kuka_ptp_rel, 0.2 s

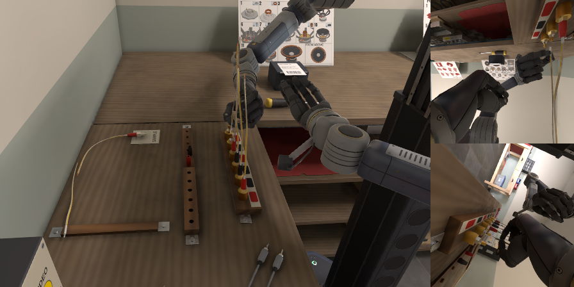R joints 101 69 -136 112 -33 44 -16, 311 -127 88, 74 60 -31, -63 78 -1, 0, tips 18 37 106, 19 51 108, 7 44 67, -10 42 60, -21 41 54. L joints -47 -33 3 124 88 -47 130, 197 -106 196, 34 -82 46, 48 57 66, 0, tips 15 -41 123, 22 -51 126, 4 -50 125, -12 -51 122, -27 -53 109. Torso joints 628. Base. Camera 466 542 493, -14 -82 -56, -99 15 3

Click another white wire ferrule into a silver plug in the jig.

R: PTP_REL {A1 0.49, A2 -0.71, A3 -0.22, A4 -0.25, A5 -0.26, A6 0.23, A7 -0.97}
R: GRIP(0.1)
